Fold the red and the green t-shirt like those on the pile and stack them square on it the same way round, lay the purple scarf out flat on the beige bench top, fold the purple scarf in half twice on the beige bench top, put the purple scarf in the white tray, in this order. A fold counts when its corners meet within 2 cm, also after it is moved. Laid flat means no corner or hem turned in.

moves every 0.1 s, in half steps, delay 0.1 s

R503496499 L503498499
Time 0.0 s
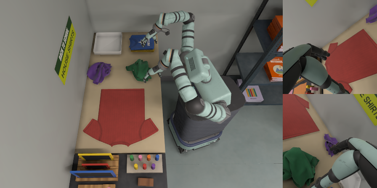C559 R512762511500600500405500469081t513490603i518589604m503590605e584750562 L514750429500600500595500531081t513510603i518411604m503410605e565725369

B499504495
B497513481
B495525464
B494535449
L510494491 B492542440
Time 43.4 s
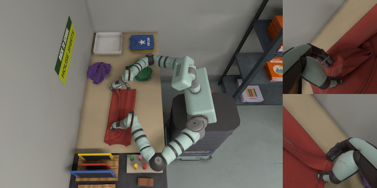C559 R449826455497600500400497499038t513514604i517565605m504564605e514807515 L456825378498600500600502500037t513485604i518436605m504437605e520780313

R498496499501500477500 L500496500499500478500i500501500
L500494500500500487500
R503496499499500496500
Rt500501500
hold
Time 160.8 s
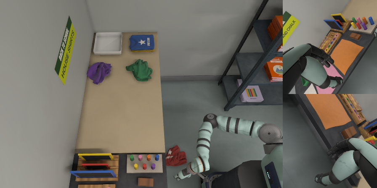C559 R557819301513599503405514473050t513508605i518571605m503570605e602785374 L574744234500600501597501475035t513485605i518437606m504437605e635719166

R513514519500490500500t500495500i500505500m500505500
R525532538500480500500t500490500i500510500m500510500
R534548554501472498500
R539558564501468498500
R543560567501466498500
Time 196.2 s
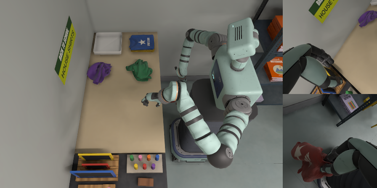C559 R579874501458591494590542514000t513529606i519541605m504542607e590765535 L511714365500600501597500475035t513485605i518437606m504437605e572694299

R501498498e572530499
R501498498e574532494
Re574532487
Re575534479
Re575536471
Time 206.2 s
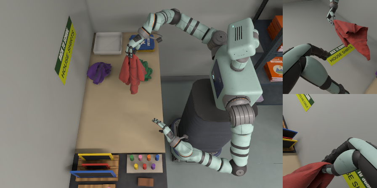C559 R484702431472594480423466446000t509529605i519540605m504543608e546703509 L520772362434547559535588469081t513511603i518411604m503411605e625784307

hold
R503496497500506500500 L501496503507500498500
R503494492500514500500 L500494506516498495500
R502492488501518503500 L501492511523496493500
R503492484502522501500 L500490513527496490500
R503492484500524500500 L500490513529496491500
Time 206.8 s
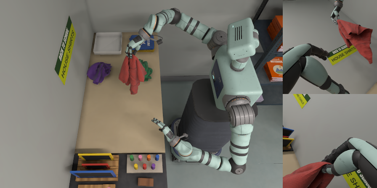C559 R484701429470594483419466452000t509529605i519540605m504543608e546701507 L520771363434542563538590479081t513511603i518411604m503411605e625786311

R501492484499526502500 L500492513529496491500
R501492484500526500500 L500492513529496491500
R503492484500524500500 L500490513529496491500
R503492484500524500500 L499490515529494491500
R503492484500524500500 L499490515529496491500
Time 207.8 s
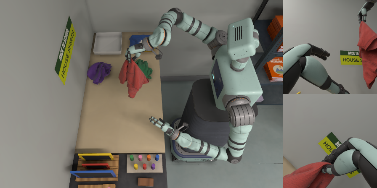C559 R484699420466594498406466494000t509529605i519539605m504543608e545688489 L518767370435516574555578531081t513511603i518411604m503411605e627795326

R503492484500524500500 L501490515530496491500
R503492484500524500500 L501490515529496491500
R501492484499524502500 L499490515529496491500
R501492484499524502500 L499492515529496491500
R501492484502526501500 L501492515529496491500
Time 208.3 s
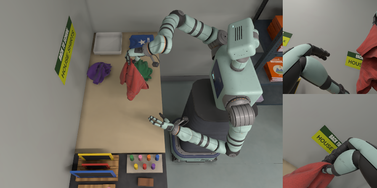C559 R483697415466594507408466519000t508529605i519539605m504543608e546682474 L517764374432500573560558556081t513511603i518411604m503411605e629799339

R503492484502526501500 L501490515529496491500
R503492484499524502500t507527489 L499490515529496491500
R501492485499524502500 L499490515529494491500
R501492485500522500500 L501490515527494490500e502504543
R504494489500518500500 L502492513522496493500e500502530
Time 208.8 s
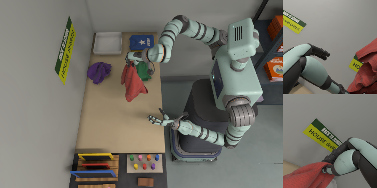C559 R483696410469594515415466540000t508529605i518539604m504543608e549679459 L517762378428486568561534572081t513511603i518411604m503411605e630800352

R504494493500512500500 L501494509514498496500e499500523
R503496497500506500500 L501496504507500498500
R502496501 L501496503
hold
hold
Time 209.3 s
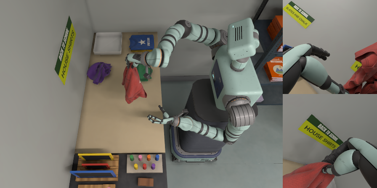C559 R483696408471594517418466546000t508529605i518539604m504543608e550679454 L516761379427482566561525575081t513511603i518411604m503411605e630800355

hold
hold
hold
R505498504
hold
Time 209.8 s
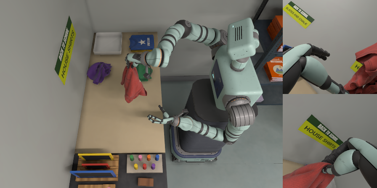C559 R483696408471594517418466546000t508529605i518539604m504543608e550679454 L516761379427482566561525575081t513511603i518411604m503411605e630800355

hold
hold
hold
hold
hold
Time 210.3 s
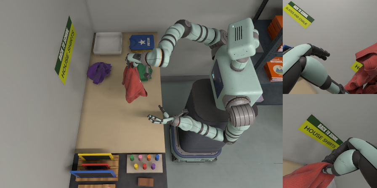C559 R483696409471594517418466546000t508529605i518539604m504543608e550679455 L516761379427482566561526575081t513511603i518411604m503411605e630800355

hold
hold
hold
hold
hold
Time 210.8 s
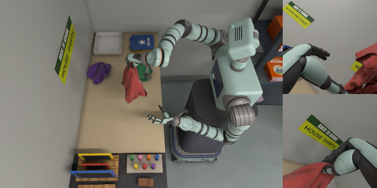C559 R483696409471594517418466546000t508529605i518539604m504543608e550679455 L516761379427482566561526575081t513511603i518411604m503411605e630800355

hold
L494504517505498504500t500493501i500502501m500503500
L488512530509496505500t500491501i500505501m500505500
R502496505 L492508525m500505500
L499500510502500501500i500506500m500505500
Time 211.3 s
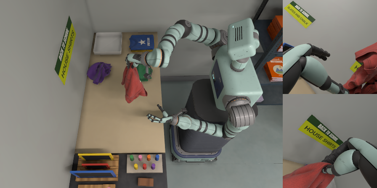C559 R483696408471594517418466546000t508529605i518539604m504543608e550679455 L514763382426478564559524577077t513504604i518414605m503414605e630799367

Lt500497500i500502500m500501500
Lt500493501i500505501m500503500
Lt500501500i500501500m500503500
Lt500502500
hold
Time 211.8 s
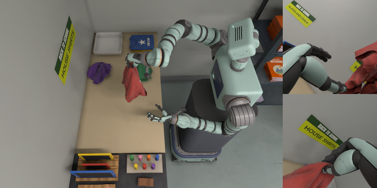C559 R483696408471594517418466546000t508529605i518539604m504543608e550679455 L514763383426478564559523577067t513498605i518420606m504418605e630799367

hold
hold
hold
hold
hold
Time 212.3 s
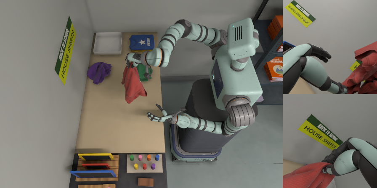C559 R483696409471594517418466546000t508529605i518539604m504543608e550679455 L514763383426478564559524577070t513502604i518419605m504419605e630799367

hold
hold
hold
hold
hold
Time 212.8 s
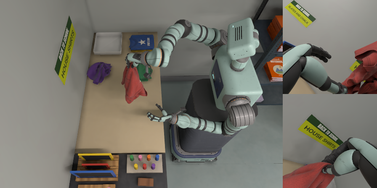C559 R483696409471594517418466546000t508529605i518539604m504543608e550679455 L514763383426478564559524577070t513502604i518419605m504419605e630799367

hold
hold
hold
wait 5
Le496502494
Le496504486
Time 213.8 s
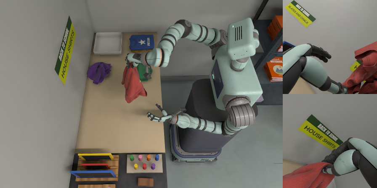C559 R483696409471594517418466546000t508529605i518539604m504543608e550679455 L514763383426478564559523577070t513502604i518419605m504419605e630799367

Le495504477
Le491504463
R502494501 L500496506e486504466
R499492502 L495494513e484504484
R497490501 L490492524e478502497
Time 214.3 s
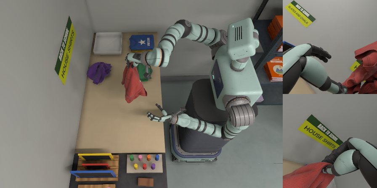C559 R483695409471594517418466546000t508529605i518539604m504543608e550679455 L514763383426478564559524577070t513502604i518419605m504419605e628801360

R497486503 L485490531e470502500
R499486504 L482488534e466502501
R499488502 L481490532e461502495
R500490500 L480490529e461502495
R500492500 L478490528e460500499
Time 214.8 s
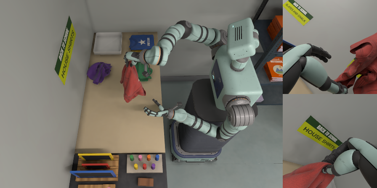C559 R482693409471594517418466546000t508529605i518539604m504543608e551679452 L509761391426478563559524577070t513502604i518419605m504419605e618801360

R501492503 L476488526e458500494
R503492503 L477488524e459498497
L475490523e463498504
R504498501 L474490521e466496512
R504500499 L475490519e463494509
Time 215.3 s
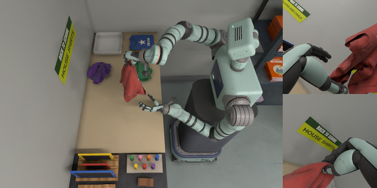C559 R481692409471594517418466546000t508529605i518539604m504543608e551679452 L502759397426478564559524577070t513502604i518419605m504419605e610801360

R507500498 L473490518e457494496
R509502499 L469490517e453492495
R510502497 L468490514e459492503
R510502497 L473490512e468492508
R511502499 L480492510e476494509
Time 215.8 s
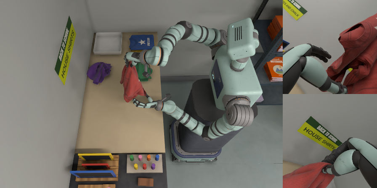C559 R482693408470594517418466546000t508529605i518539604m504543608e551679452 L493757402426478564559524577070t513502604i518419605m504419605e599799360

R508500501 L489492507e484494505
hold
L502496501
R504498501
hold
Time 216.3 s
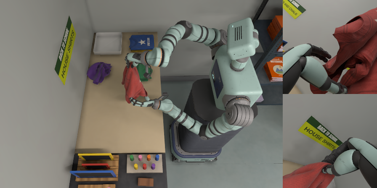C559 R483694407471594517418466546000t508529605i518539604m504543608e551679453 L490756403426478564559524577070t513502604i518419605m504419605e595798361

hold
hold
hold
hold
hold
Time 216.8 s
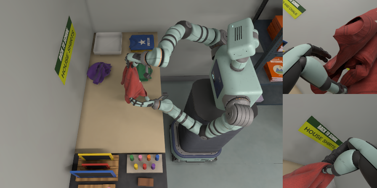C559 R483694407471594517418466546000t508529605i518539604m504543608e551679453 L490756403426478564559524577070t513502604i518419605m504419605e595798361

hold
hold
hold
L502494501t500496500i500504500m500504500
Lt500495500i500506500m500505500
L500492500t500495500m500505500
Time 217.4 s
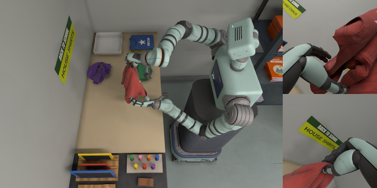C559 R483694407471594517418466546000t508529605i518539604m504543608e551679453 L489756403426478564559524577064t513499604i518422605m504422605e595798361

L500492500t500495500i500505500m500505500
Lt500495500i500506500m500505500
L502496501t500495500m500505500
Lt500495500i500505500m500505500
Lt500495500i500505500m500505500
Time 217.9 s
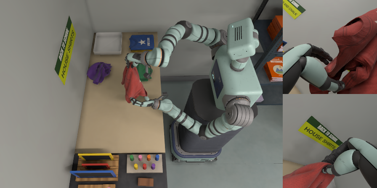C559 R483694407471594517418466546000t508529605i518539604m504543608e551679453 L489755403426478564559523577050t513492604i518430605m504429605e595798361

Lt500495500i500505500m500505500
Lt500496500i500505500m500505500
Lt500496500i500505500m500505500
Lt500496500i500505500m500505500
Lt500496500i500505500m500505500
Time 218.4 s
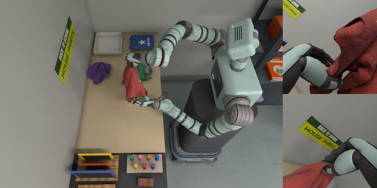C559 R483694407471594517418466546000t508529605i518539604m504543608e551679453 L489755403426478564559524577038t513487604i517437605m504436605e595798361

Lt500496500i500505500m500505500
Lt500496500i500505500m500505500
Lt500496500i500505500m500505500
Lt500496500i500505500m500505500
Lt500496500i500505500m500505500
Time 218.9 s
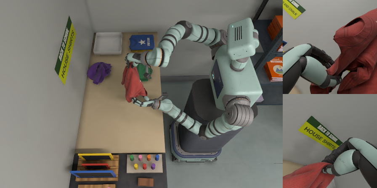C559 R483694407471594517418466546000t508529605i518539604m504543608e551679453 L489755403426478564559523577025t513481604i517444605m504443605e595798361

Lt500495500i500505500m500505500
Lt500495500i500505500m500505500
Lt500495500i500505500m500505500
Lt500495500i500505500m500505500
Lt500495500i500505500m500505500
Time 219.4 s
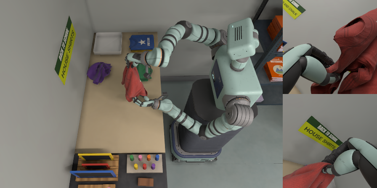C559 R483694407471594517418466546000t508529605i518539604m504543608e551679453 L489755403426478564559524577012t513475605i517451605m504451605e595798361

Lt500495500i500506500m500505500
Lt500495500i500506500m500505500
Lt500495500i500506499m500505500
Lt500495500i500506498m500505500
Lt500493499m500506499
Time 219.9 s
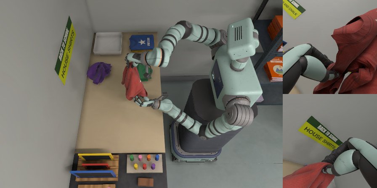C559 R483694407471594517418466546000t508529605i518539604m504543608e551679453 L489755403426478564559523577000t513470605i518458606m504457606e595798361

Lt500493498i500505498m500503498
Lt501484494i499510495m500506496
Lt502476490i498516493m500508495
Lt502475489i497517492m501509495
hold
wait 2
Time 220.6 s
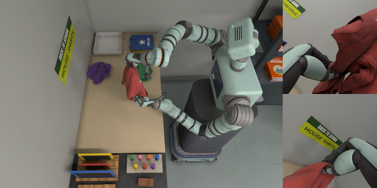C559 R483694407471594517418466546000t508529605i518539604m504543608e551679453 L489755403426478564559523577000t513469605i518459605m504460605e595798361

hold
hold
hold
hold
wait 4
R504500512500496500500 L505492491493500502500
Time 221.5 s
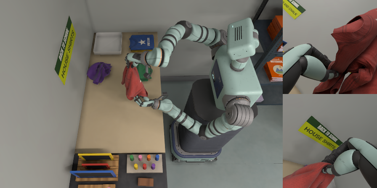C559 R483694407471594517418466546000t508529605i518539604m504543608e551679453 L489755403426478564559523577000t513469605i518459605m506460605e595798361

R505504523500492500500 L509486480484500505500
R506508532500490500500 L512482470475500506500
R508512539500488500500 L513480467470500509500
R507512541500486500500 L513478467468502508500
R506510538500486500500 L513474468468502508500
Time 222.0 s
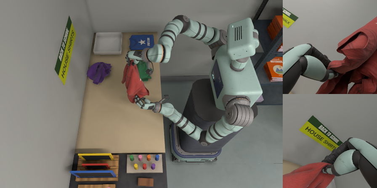C559 R484696413469594515415465540000t508529605i518539604m504543608e549679464 L491753397427486567558539572000t513469605i518459605m506460605e594798350

R507512534498488499500 L512474470468500508500e477472412
R506512532498488499500 L510474472468500508500e477466414
R505510529500486500500 L508474475468502508500
R504510527500486500500 L507472479468502508500
R504510525500488500500 L504472482468502506500
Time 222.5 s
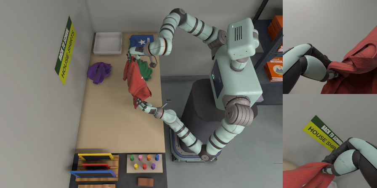C559 R485700422467594510411465528000t508529605i518539604m504543608e547681480 L494747389428503569555563555000t513469605i518459605m506460605e588790327

R503510522500490500500 L501470485467504504500
R502510518500490500500 L500470487468506502500
R503508516500492500500 L501470490468508500500
R502510518500492500500 L499470489466506499500
R503510516500490500500 L499470489466506501500e474400440
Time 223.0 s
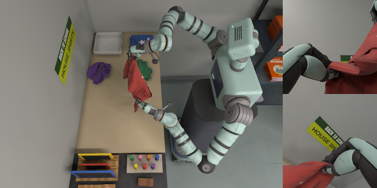C559 R485704428465594507408465518000t508529605i518539604m504543608e546686491 L493740384431524569555579527000t513469605i518459605m506460605e579767304

R503508516500492500500 L499470491468508500500
R503508516499492502500 L498468493468508500500
R503508516499490502500 L498466493466506499500
R504510514500490500500 L498464495466506499500
R504510514500492500500 L497462497466508499500
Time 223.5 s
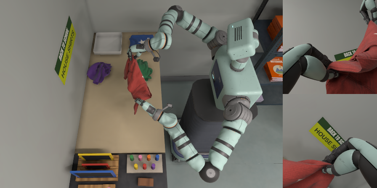C559 R485708431464593504407464510000t508529605i518539604m504543608e546690498 L492733381435545561556583498000t512469605i518459605m506460605e575739293

R504508512499492502500 L497462497466508499500
R504508512499490502500 L497460497466506501500
R502508511501490503500 L494456498468506500500
R502506511501490503500 L496454501469506498500
R502506511499488502500 L495450502470504494500
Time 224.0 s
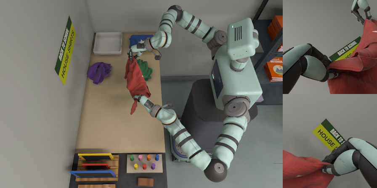C559 R485711434463593501407463502000t508529605i518539604m504543608e547693503 L491724380439561550555579472000t512469605i518460605m506460605e574717292

R503508510499482502500 L491442508477500488500
R502508511499478502500 L490434511485494482500
R504508512499476504500 L488426517486492480500
R504506512499476504500 L485420520486492480500e497396558
R503506510499476504500 L482412523486492478500e493408565
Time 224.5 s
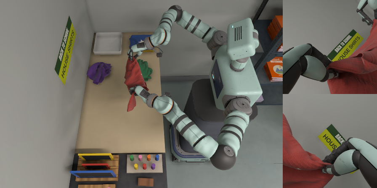C559 R485714436461592493410460484000t509529605i518539604m504543608e549700512 L487707381448578534566562458000t512469605i518459605m506460605e574684303

R502506507499476504500 L482410523486492480500
R502504507499480504500 L487428521489496483500
R503502503499486502500 L490450516493496489500
L497472508498498495500
R503496499500498500500
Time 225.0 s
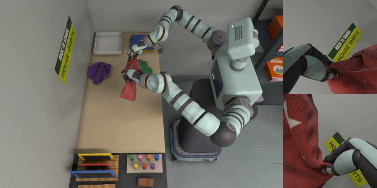C559 R485715438460591486415458469000t509529605i519539604m504543608e551704517 L482690386459588524576548456000t512469605i518459605m506460605e571674314

hold
hold
hold
hold
hold
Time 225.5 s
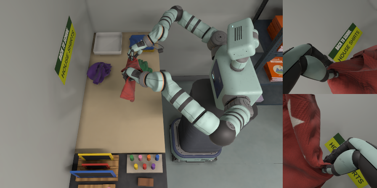C559 R485715438460591485415458469000t509529605i519539604m504543608e552705517 L482689386459588524576547456000t512469605i518459605m506460605e571673314

hold
hold
hold
hold
hold
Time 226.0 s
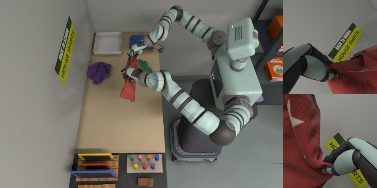C559 R485715438460591485415458469000t509529605i519539604m504543608e552705517 L482689386459588524576547456000t512469605i518459605m506460605e571673314

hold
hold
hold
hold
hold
